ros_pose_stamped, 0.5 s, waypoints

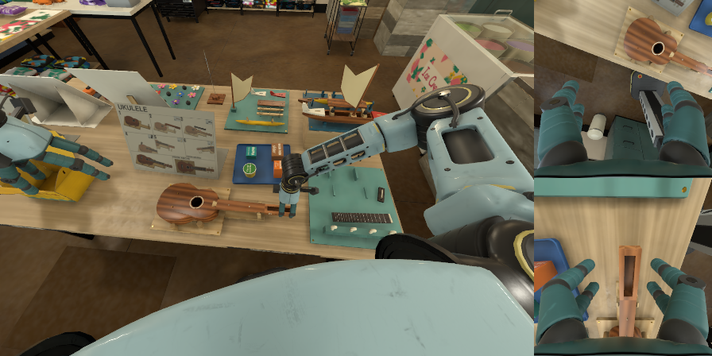R 363 -156 885, 0 1 -100, -94 33 0, 73, tips 19 -45 131, 19 44 132, -19 43 131, -19 -44 131. L 423 331 1183, 0 0 -100, 0 -100 0, 112, tips 19 66 131, 19 -66 131, -19 -66 131, -19 66 131. Base. Head -15 58. Camera 121 -17 1497, 51 -14 -85, -26 -97 0
right_pose: {position: {x: 0.3629, y: -0.1557, z: 0.8849}, orientation: {x: -0.580, y: 0.815, z: 0.003, w: 0.005}}
right_gripper: {position: 0.0728}
right_thumb: {thumb_x: 0.0186, thumb_y: -0.0447, thumb_z: 0.1313}
right_index: {index_x: 0.0186, index_y: 0.0443, index_z: 0.1317}
right_middle: {middle_x: -0.0186, middle_y: 0.0433, middle_z: 0.1314}
right_ring: {ring_x: -0.0186, ring_y: -0.0438, ring_z: 0.1313}
left_pose: {position: {x: 0.4234, y: 0.3311, z: 1.1825}, orientation: {x: 1.000, y: 0.000, z: -0.001, w: 0.001}}
left_gripper: {position: 0.1117}
left_thumb: {thumb_x: 0.0186, thumb_y: 0.0661, thumb_z: 0.1310}
left_index: {index_x: 0.0186, index_y: -0.0661, index_z: 0.1310}
left_middle: {middle_x: -0.0186, middle_y: -0.0661, middle_z: 0.1310}
left_ring: {ring_x: -0.0186, ring_y: 0.0661, ring_z: 0.1310}
base: {forward: 0.0000, left: 0.0000, turn_left: 0.000}
head: {pan: -0.261, tilt: 1.011}

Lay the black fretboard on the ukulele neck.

right_pose: {position: {x: 0.2980, y: -0.3704, z: 0.8693}, orientation: {x: -0.594, y: 0.805, z: 0.002, w: 0.000}}
right_gripper: {position: 0.0741}
right_thumb: {thumb_x: 0.0186, thumb_y: -0.0457, thumb_z: 0.1313}
right_index: {index_x: 0.0186, index_y: 0.0454, index_z: 0.1317}
right_middle: {middle_x: -0.0186, middle_y: 0.0453, middle_z: 0.1314}
right_ring: {ring_x: -0.0186, ring_y: -0.0448, ring_z: 0.1313}
left_pose: {position: {x: 0.4230, y: 0.3301, z: 1.1830}, orientation: {x: 1.000, y: 0.000, z: -0.001, w: -0.001}}
base: {forward: 0.0001, left: 0.0001, turn_left: 0.000}
head: {pan: -0.259, tilt: 1.010}
